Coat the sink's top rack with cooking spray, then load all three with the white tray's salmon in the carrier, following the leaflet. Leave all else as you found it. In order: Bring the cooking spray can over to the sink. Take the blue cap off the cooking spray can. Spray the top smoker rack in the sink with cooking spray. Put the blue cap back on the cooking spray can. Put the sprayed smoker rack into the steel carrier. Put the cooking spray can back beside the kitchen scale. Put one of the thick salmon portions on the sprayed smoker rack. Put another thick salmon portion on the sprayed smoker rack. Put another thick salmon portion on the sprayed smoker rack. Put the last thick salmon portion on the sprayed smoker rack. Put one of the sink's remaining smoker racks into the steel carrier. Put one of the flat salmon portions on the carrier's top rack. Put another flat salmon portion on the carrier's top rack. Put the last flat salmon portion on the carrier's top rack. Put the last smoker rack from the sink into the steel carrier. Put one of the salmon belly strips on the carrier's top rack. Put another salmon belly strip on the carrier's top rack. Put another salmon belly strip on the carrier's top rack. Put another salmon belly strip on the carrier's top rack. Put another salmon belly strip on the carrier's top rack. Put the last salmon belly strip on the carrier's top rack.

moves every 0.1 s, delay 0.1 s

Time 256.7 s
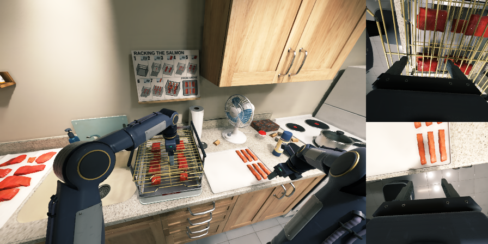C532 R623644348496597525599500514075e584545280 L484621365500600499485501599104e446553296 E492532

L497499513
L497501510
L498502506
L499501502
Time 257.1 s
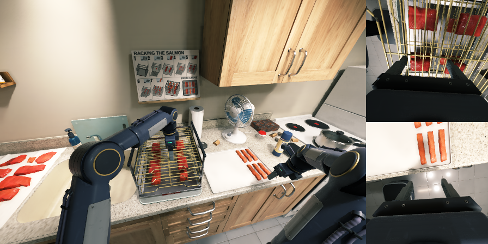C532 R623644348496597525599500514075e584545280 L483621371500600500485500599104e448557301 E492532

L499500500501500500510
L499500499501500500500
hold
hold
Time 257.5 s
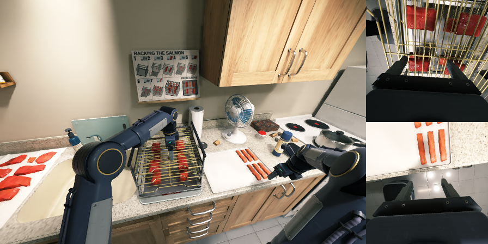C532 R623644348496597526599500514075e584545280 L483622372500600499485501599104e449558302 E492532

hold
hold
L499498498
L499492499e498502502
L499485499
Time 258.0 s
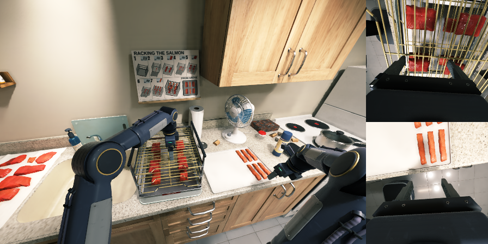C532 R623644348496597525599500514075e584545280 L483622372500600500485500599110e448557302 E492532

L499482499
L499483498
L499490498
hold
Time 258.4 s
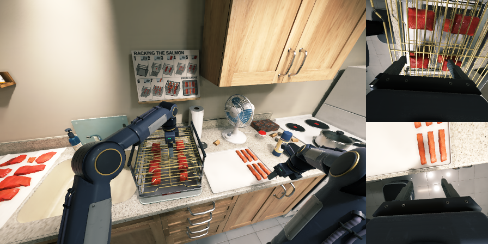C532 R623644348496597525599500514075e584545280 L483615372500600500485500599110e448557301 E492532

L499499499
hold
R499499499500500500460 L497498498
R499499499500500500460 L488489491
R499499499500500500460 L476478484
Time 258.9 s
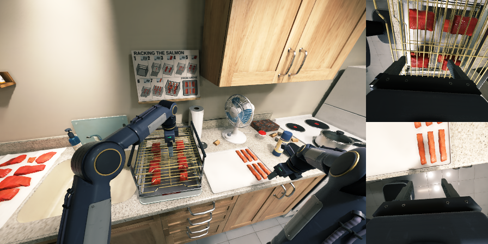C532 R622644348496597525599500514075e583545280 L482614372500600500485500599110e448557301 E492532

L468471478
R499498499500500500464 L464469475500502500500
L459474475500508500500
L455481475499515500500
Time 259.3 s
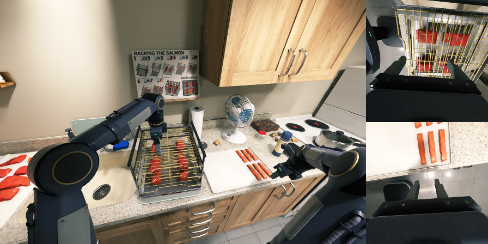C532 R623643348496597525599500514034e584546281 L468602363500600501488499599110e440549291 E492532

L455490476499520500500
R499500501 L458496478500523500500
R495504513501499500500 L459498479500525501500
R491507527501498500500 L460499480500525501500
